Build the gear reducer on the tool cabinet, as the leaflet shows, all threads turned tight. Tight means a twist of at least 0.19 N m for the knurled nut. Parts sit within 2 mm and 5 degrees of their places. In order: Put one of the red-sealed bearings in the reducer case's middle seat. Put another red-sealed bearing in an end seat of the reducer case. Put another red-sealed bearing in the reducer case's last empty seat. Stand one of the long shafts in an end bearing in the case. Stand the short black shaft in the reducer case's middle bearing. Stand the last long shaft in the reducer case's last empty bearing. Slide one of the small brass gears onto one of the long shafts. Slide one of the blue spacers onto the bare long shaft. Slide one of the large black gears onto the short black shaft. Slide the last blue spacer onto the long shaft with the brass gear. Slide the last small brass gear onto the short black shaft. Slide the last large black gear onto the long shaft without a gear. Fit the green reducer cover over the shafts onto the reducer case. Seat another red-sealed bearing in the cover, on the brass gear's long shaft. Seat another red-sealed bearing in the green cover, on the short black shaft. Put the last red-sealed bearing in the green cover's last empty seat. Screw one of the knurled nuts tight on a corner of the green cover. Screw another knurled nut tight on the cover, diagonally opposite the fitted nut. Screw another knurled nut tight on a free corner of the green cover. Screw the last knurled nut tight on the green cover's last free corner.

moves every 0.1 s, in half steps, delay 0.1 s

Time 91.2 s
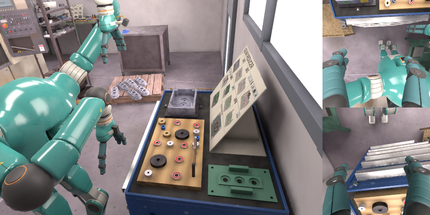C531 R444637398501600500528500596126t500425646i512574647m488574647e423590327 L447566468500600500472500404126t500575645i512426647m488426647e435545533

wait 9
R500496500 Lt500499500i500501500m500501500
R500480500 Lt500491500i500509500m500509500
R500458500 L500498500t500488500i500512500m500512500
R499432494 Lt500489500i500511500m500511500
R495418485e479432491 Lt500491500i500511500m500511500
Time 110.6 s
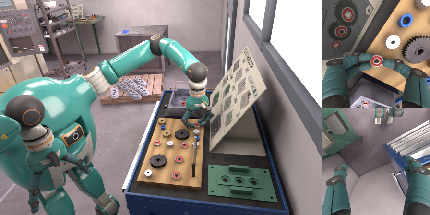C531 R423616349500600500559500581126t500425646i512574647m488574647e369577300 L526639434500600500407500464021t500521629i512483631m488482631e491571500

Lt500491496i500506497m500509496
Li500507496m500510495
hold
L500498500
L500482500
L499460502
L497436512500498500500t500493497i500504498m500507497
L496426528501498498500
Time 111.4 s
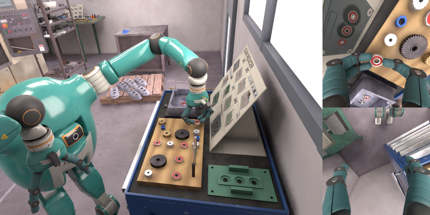C531 R423616349500600500559500581126t500425646i512574647m488574647e369577300 L526633434500600500407500464021t500521630i512484630m488483631e490570500

L494440558504496498500
L489464583504492498500
L486486598504490498500
L485498600506492499500
L486504598506492499500
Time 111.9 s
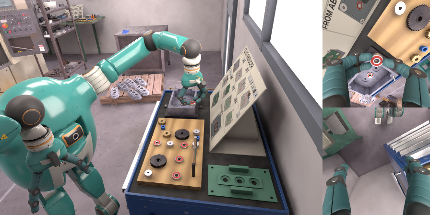C531 R423616349500600500559500581126t500425646i512574647m488574647e369577300 L523621454502600503409503458021t500521630i512484630m488483631e483569513

L486508598507492497500
L486508598507490497500
L486510598506490499500
L487514594506492499500e451530549
L489520583506494499500e453530543
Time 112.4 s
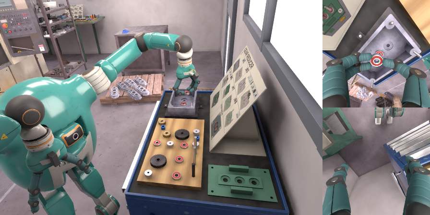C531 R423616349500600500559500581126t500425646i512574647m488574647e369577300 L520624481504600508413507451021t500521630i512484630m488483631e469575531

L493526555503496499500
L495528530503496499500
L498518511
hold
hold
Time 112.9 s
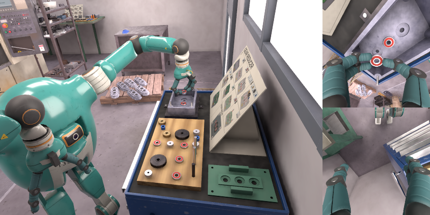C531 R423616349500600500559500581126t500425646i512574647m488574647e369577300 L518629492504599510415509448021t500521630i512484630m488483631e462579538

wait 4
L500516500
L501532503
L501540503
L500538500
L500530500
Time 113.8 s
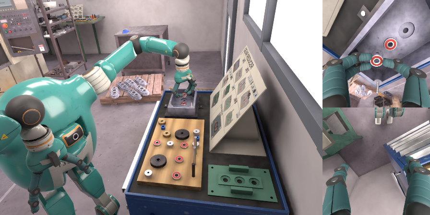C531 R423616349500600500559500581126t500425646i512574647m488574647e369577300 L518635492504599510415509448021t500521630i512484630m488483631e461579538

L500520500
L500510500
hold
Lt500493496m500508496
Li500505498
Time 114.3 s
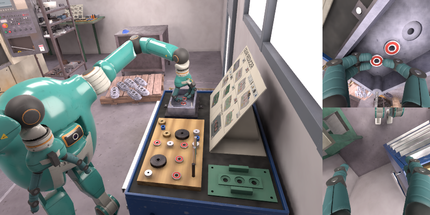C531 R423616349500600500559500581126t500425646i512574647m488574647e369577300 L518640492505599511415509448021t500521630i512484630m488483631e461579538

Lt500494497i500504498m500506497
Lt500498499i500501499m500502499
Lt500501500i500499500m500499500
Lt500502500i500498500m500498500
Lt500503500i500497500m500497500
Lt500502500
hold
Li500497500
L502498501499502502500m500498500
L500494500495506504500i500497501
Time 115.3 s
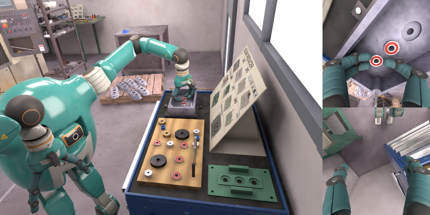C531 R423616349500600500559500581126t500425646i512574647m488574647e369577300 L518640492504599510415509448024t500523630i512483630m488481631e461579538

L500490500490508505500i500497501
L499488502487510506500i500497501
L499490502488510504500i500499500
L500494500491506503500
Li500501500
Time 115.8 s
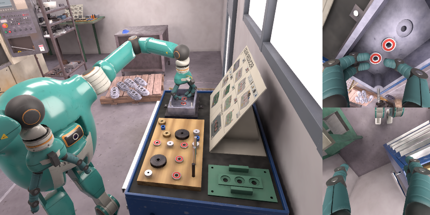C531 R423616349500600500559500581126t500425646i512574647m488574647e369577300 L518637492501600502411502454027t500524630i512479631m488480631e459580539

hold
L500500500t500494500i500504500m500504500
Li500505500m500505500
Li500505500m500505500
Lt500496500i500505500m500505500
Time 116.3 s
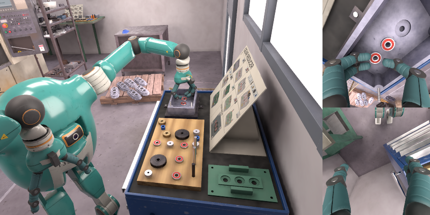C531 R423616349500600500559500581126t500425646i512574647m488574647e369577300 L518637492501600500411500454020t500520630i512482631m488482631e459580540

Li500505500m500505500
Lt500497500i500505500m500505500
Lt500496500i500504500m500504500
Lt500496500
Lt500496500
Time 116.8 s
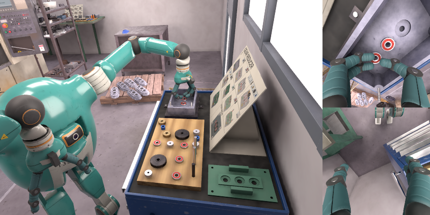C531 R423616349500600500559500581126t500425646i512574647m488574647e369577300 L518637492500600500411500455009t500515630i512489631m488489631e459580539

Lt500497497i500503498m500504498
Lt500498499i500501500m500501500
L500508500t500499500i500500501
L500516500i500499501
L500520500m500499500
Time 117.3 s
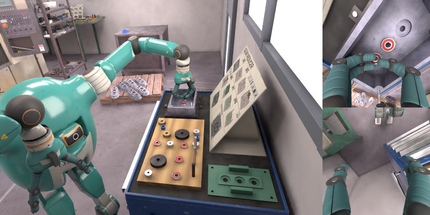C531 R423616349500600500559500581126t500425646i512574647m488574647e369577300 L517638492500600500411500455002t500511629i512491631m488491631e459580539

L500522500e503506499
L498528499m500498502e503508499
L500534500i500498502
L499532502t500502502i500498502m500497503
Lt500500501i500500501m500499502
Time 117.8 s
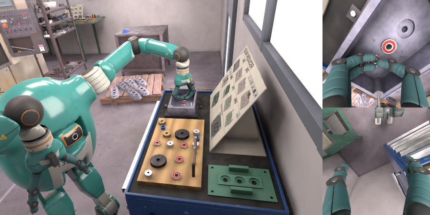C531 R423616349501600500559500581126t500425646i512574647m488574647e369577300 L518640492502600500411501455000t500509627i512492628m488492628e459581540

Lt500497500i500503500m500502501
Lt500493498i500505499m500504500
L499524502t500493498i500506499m500505500
L499502502t500496499m500503501
L499474502t500500502i500500503m500500503
L497436493501496503500t500504503i500497503m500497503
